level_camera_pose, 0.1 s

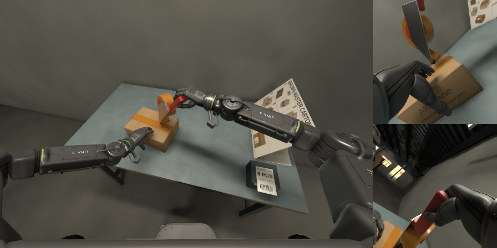R -34 359 415, -72 61 33, -56 -79 25, 14, tips 19 22 104, 13 51 105, 1 45 103, -8 36 47, -18 35 43. L -197 594 392, 18 91 38, -37 42 -83, 81, tips 13 10 103, 17 -89 104, 3 -90 106, -11 -90 102, -23 -88 85. Base. Head 0 50. Camera 706, 0 77 64, 100 0 0
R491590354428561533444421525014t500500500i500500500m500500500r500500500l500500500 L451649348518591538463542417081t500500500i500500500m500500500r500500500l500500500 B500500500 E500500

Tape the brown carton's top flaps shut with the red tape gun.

R492594354428561533444421525000t497539479i503481491m503489493 L451653348518591538463542417081i500501500r500499500
